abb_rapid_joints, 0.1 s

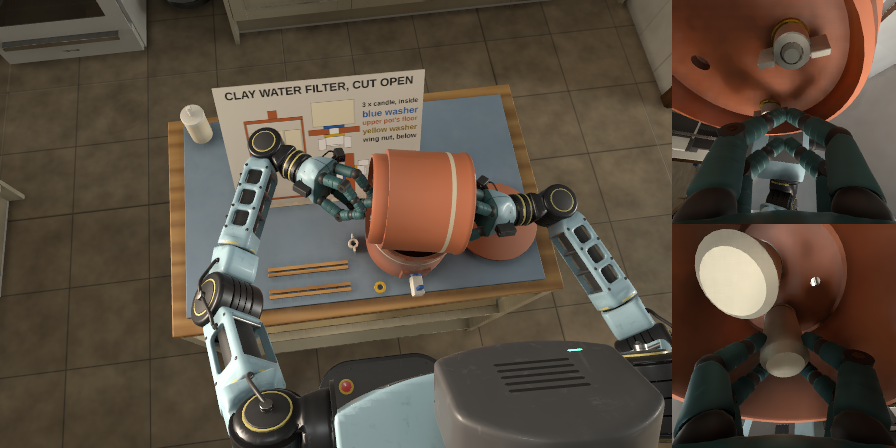R joints 4 36 -18 105 131 -69 115, 392 -65 1090, -5 99 14, -38 11 -92, 34, tips 19 -25 130, 19 25 131, -19 24 131, -19 -23 130. L joints 46 21 -42 59 142 -112 113, 423 69 1119, -65 -74 18, 38 -12 92, 0, tips 19 9 130, 19 -5 130, -19 -6 130, -19 7 130. Torso joints 790. Base. Camera 116 150 1941, 32 -3 -95, -11 -99 0
T_ROB_R: MoveAbsJ [4.3,35.6,-18.3,104.9,131.5,-69.0,114.9], vmax, fine, tool0;
T_ROB_R: g_MoveTo 33.8;
T_ROB_R: Set_thumb [18.7,-24.7,130.0];
T_ROB_R: Set_index [18.6,25.3,130.6];
T_ROB_R: Set_middle [-18.6,24.4,131.3];
T_ROB_R: Set_ring [-18.6,-23.0,129.6];
T_ROB_L: MoveAbsJ [45.8,21.2,-41.7,58.5,141.9,-111.7,113.4], vmax, fine, tool0;
T_ROB_L: g_MoveTo 0.0;
T_ROB_L: Set_thumb [18.8,8.6,130.4];
T_ROB_L: Set_index [18.6,-5.1,130.0];
T_ROB_L: Set_middle [-18.6,-6.1,130.4];
T_ROB_L: Set_ring [-18.6,7.0,130.2];
Set_torso [790.3];
Set_base [0.0,0.0,0.0];

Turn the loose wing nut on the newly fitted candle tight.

T_ROB_R: MoveAbsJ [4.1,35.9,-18.4,105.6,131.1,-68.6,115.3], vmax, fine, tool0;
T_ROB_R: g_MoveTo 18.8;
T_ROB_R: Set_thumb [17.8,-2.7,121.9];
T_ROB_R: Set_index [20.6,-10.8,112.6];
T_ROB_R: Set_middle [-16.6,-11.9,113.4];
T_ROB_R: Set_ring [-16.6,9.3,114.3];
T_ROB_L: MoveAbsJ [40.1,26.3,-40.1,70.2,143.7,-107.8,116.0], vmax, fine, tool0;
T_ROB_L: Set_thumb [18.8,6.6,131.4];
T_ROB_L: Set_index [18.6,-5.1,131.0];
T_ROB_L: Set_middle [-18.6,-6.1,131.4];
T_ROB_L: Set_ring [-18.6,6.0,131.2];
Set_base [-0.1,0.0,0.0];
